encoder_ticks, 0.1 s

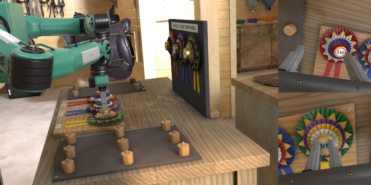R joints 64 61 -75 127 74 -91 65, 442 -268 948, 0 -1 -100, -2 -100 1, 16. L joints 84 32 -84 116 -93 95 -96, 480 79 1036, 0 0 -100, -1 -100 0, 80. Torso joints 687. Base. Camera 402 -1429 1281, 14 96 -24, 98 -17 -8
2774,2745,1190,3494,2895,1016,2791,16,3004,2410,1097,3370,987,3129,951,80,687,0,0,2048

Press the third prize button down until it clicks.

2753,2741,1177,3480,2871,1038,2784,16,3004,2408,1097,3363,988,3129,947,80,686,0,0,2048
